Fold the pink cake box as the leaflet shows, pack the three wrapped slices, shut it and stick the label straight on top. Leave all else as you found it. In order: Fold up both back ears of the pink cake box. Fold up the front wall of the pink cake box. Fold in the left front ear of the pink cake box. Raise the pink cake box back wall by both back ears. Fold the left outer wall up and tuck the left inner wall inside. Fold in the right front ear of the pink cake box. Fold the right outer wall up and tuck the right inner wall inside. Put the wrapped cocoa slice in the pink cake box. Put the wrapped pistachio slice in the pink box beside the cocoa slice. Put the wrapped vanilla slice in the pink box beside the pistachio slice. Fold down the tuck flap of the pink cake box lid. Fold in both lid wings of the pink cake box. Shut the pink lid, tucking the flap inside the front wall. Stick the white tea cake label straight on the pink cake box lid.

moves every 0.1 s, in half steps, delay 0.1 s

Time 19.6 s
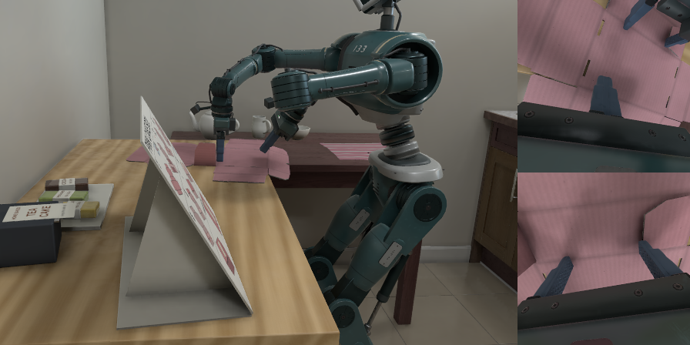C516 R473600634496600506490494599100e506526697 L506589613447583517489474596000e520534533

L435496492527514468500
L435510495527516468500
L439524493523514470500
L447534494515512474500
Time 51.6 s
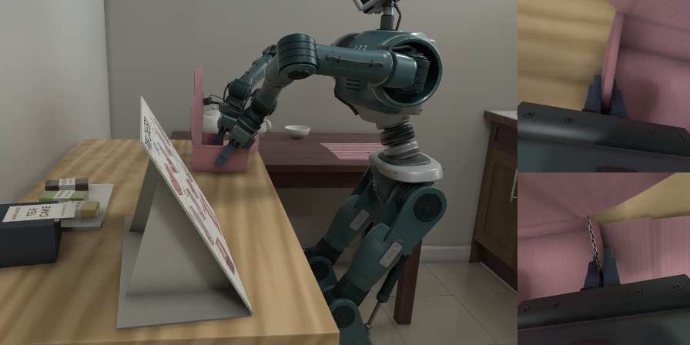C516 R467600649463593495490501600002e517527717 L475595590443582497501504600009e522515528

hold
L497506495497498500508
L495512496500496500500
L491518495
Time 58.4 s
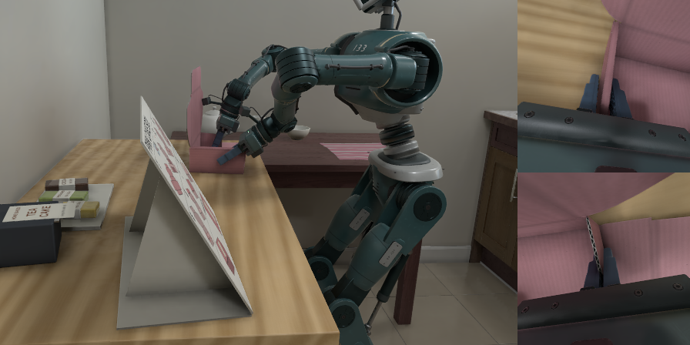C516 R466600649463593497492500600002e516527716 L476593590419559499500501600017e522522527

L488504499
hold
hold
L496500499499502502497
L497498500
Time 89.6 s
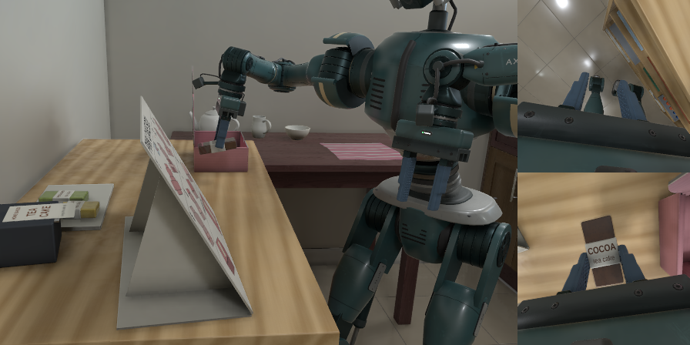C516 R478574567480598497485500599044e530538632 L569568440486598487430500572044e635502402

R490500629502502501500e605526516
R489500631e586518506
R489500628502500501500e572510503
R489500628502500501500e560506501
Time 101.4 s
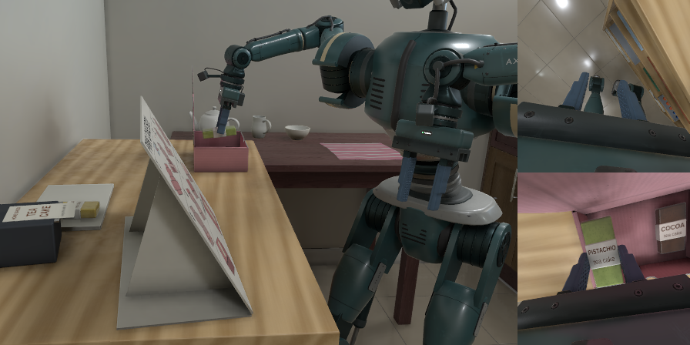C516 R475574606479598496486501599043e554502634 L569568440486598487430500572044e635502402

R493532593499500507500
R496568558499500512500
R498596526499500514500
R496582505501500511500
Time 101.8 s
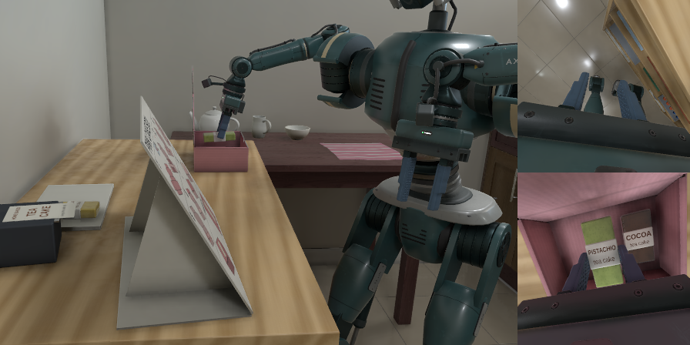C516 R474588623471596495486501599043e560510635 L569568440486598487430500572044e635502402

R498552499501500506500
R501536498500500503500e489502501
R501532498500500503500e483488499
R500520500e486486499
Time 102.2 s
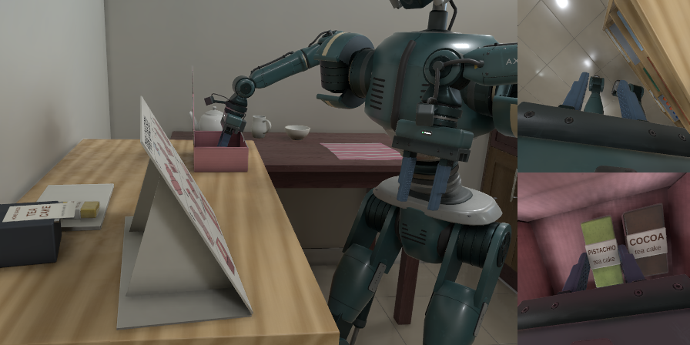C516 R473596623468595495486500599043e559512635 L569568440486598487430500572044e635502402

hold
hold
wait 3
R501500498
hold
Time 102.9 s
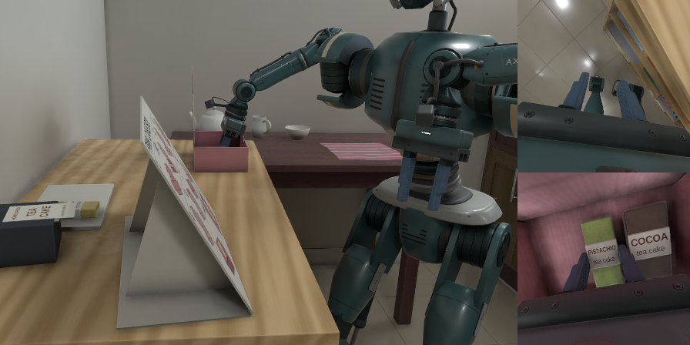C516 R473598622468595495486500599043e557510635 L569568440486598487430500572044e635502402

hold
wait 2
R500502500500500500512
hold
R498502499
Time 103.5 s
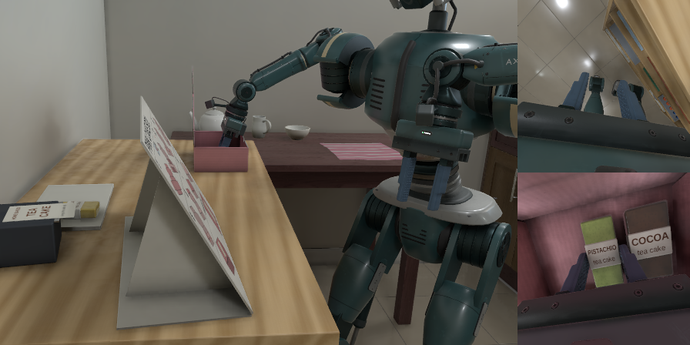C516 R474598622468595495486500599055e557510635 L569568440486598487430500572044e635502402

hold
R500492500
R503444500502500494500
R506398495501500488500
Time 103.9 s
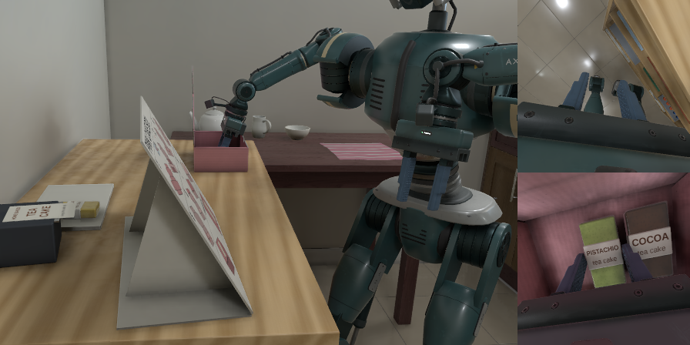C516 R474594622469595496486500599055e557508635 L569568440486598487430500572044e635502402

R508392473501500486500e511454489
R508414448501500488500
R506450411501500493500
R507480381
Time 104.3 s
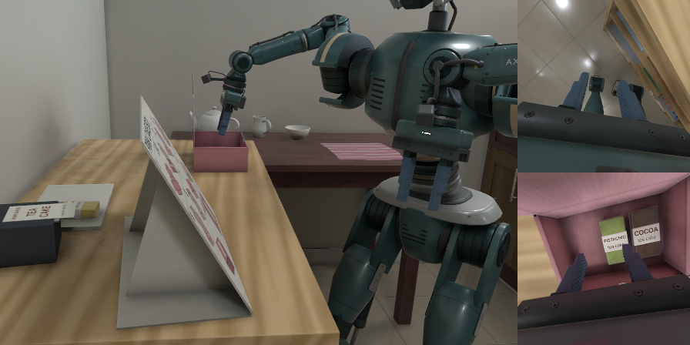C516 R475576612477597497486500599055e557499632 L569568440486598487430500572044e635502402

R507496364500498497500
R509498362500498497500e428494497
R507498364500500497500e413508498
R506496365498500496500
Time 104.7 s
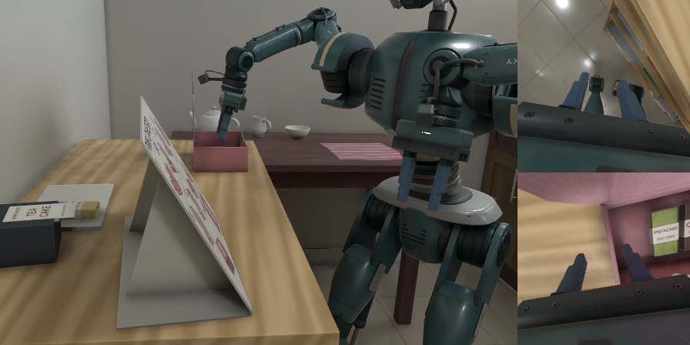C516 R477575583479598498486499599055e543497632 L569568440486598487430500572044e635502402

R506496365498500496500
R500498370
R472500387
R436500407
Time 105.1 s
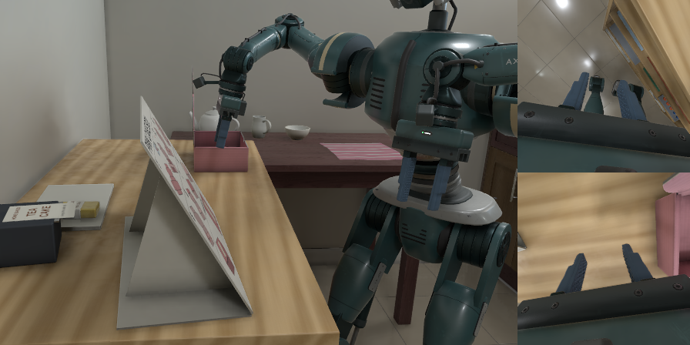C516 R477574559480598498485500599055e523502628 L569568440486598487430500572044e635502402

R404500425499502502500
R385502436499500504500
R379504441498500506500
R377504442
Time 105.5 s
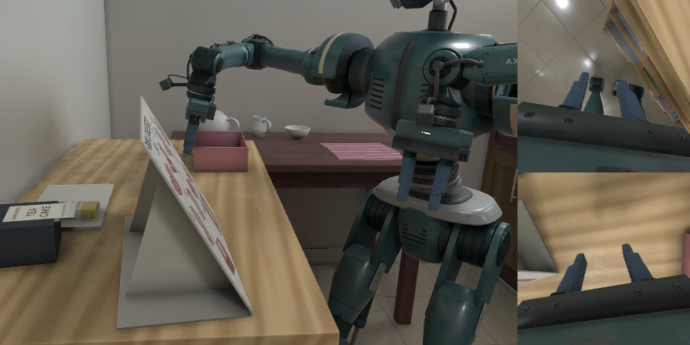C516 R453574542478598497486500599055e495522612 L569568440486598487430500572044e635502402

R376506444496500505500
R375510443494500505500e445558414
R373514444489500504500e454544413
R380516442488498503511e461532411
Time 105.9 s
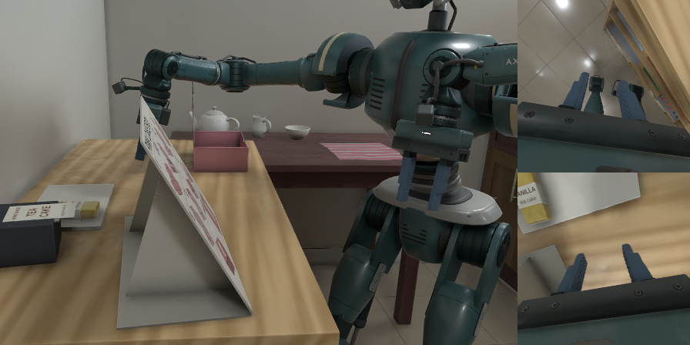C516 R427577529477597492487505599055e483535594 L569568440486598487430500572044e635502402

R400520430489494504500
R421522413492490507500
R450526392494486508500
R473524385498482509500
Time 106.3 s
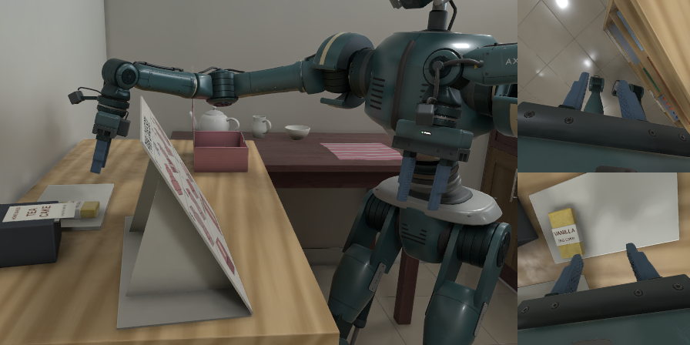C516 R411582510476596485481511597066e477540572 L569568440486598487430500572044e635502402

R489514423
R495502471499494504500
hold
hold
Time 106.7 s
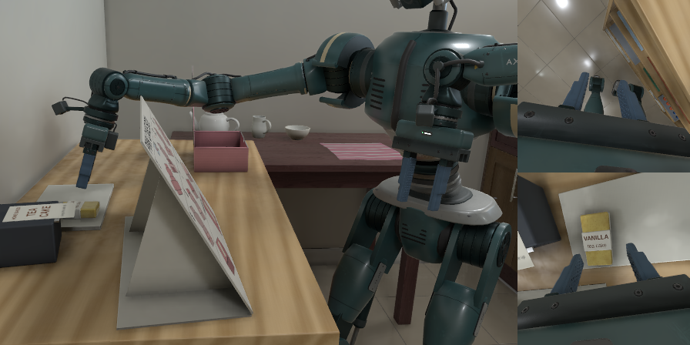C516 R410583500475595483475510596066e476541563 L569568440486598487430500572044e635502402

hold
hold
R497520485
R492540471
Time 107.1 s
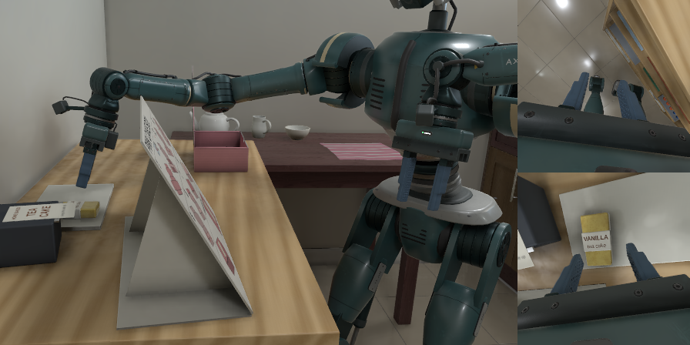C516 R410584500474595483474511596066e476541564 L569568440486598487430500572044e635502402

R489550471
R487548485502500501497
R491540493500500500496
R494528495
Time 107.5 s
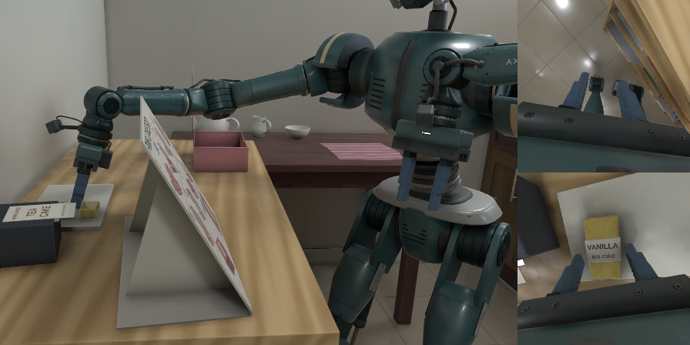C516 R408594495475595483474510596062e476544557 L569568440486598487430500572044e635502402

R497514498500500500497
hold
R499500502499500502497
hold
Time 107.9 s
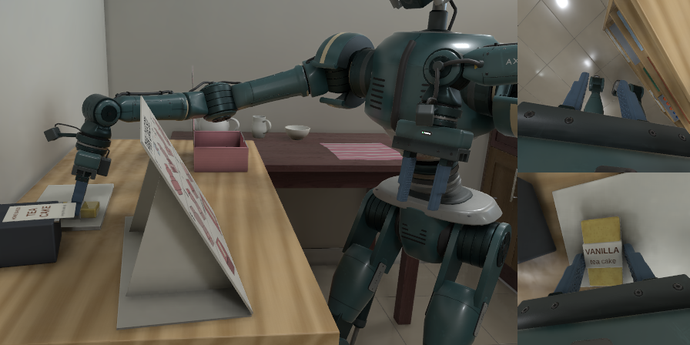C516 R407597495474595483474511596057e477545555 L569568440486598487430500572044e635502402

R500500500500500500497
hold
hold
hold
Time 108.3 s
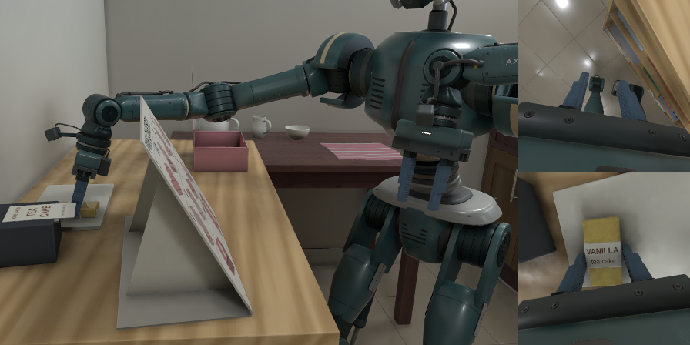C516 R407597495474595483474511596054e477545555 L569568440486598487430500572044e635502402

R500500500500500500497
R500500500500500500496
hold
hold
hold
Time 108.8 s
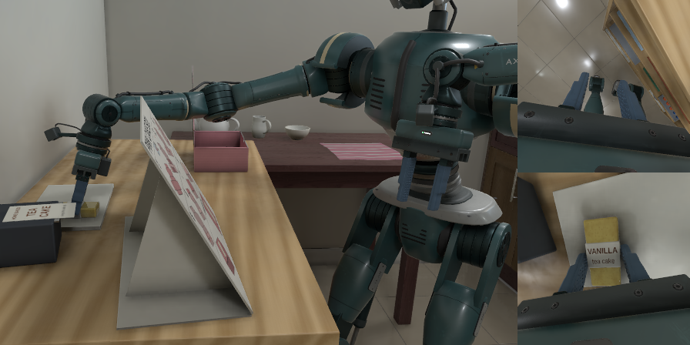C516 R407597495474595483474511596050e477545555 L569568440486598487430500572044e635502402

R500500500500500500497
R500500500500500500496
hold
hold
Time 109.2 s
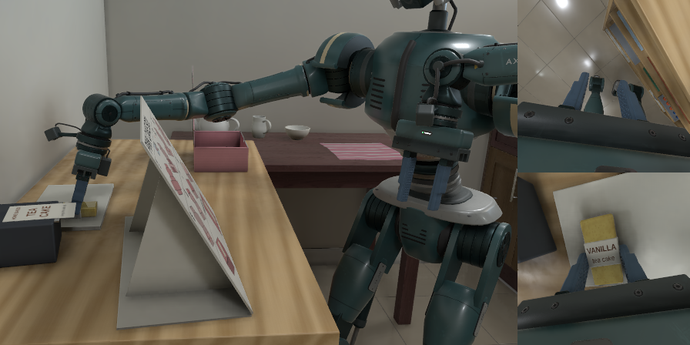C516 R407596495474595483474511596047e477545555 L569568440486598487430500572044e635502402

R499496502500500500497
R505474506500500500496
R512454514
R513444523
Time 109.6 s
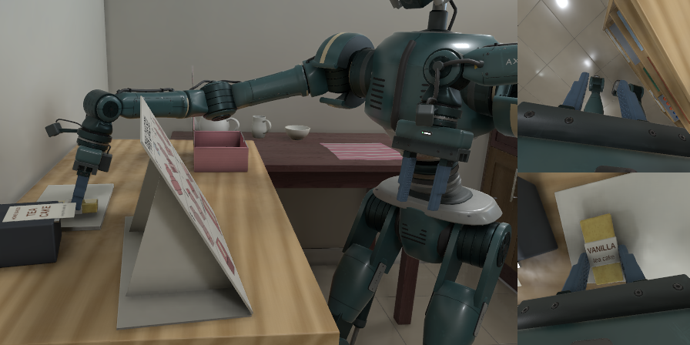C516 R408591496474595483474510596044e476544558 L569568440486598487430500572044e635502402

R512448530e495478542
R507468521
hold
hold
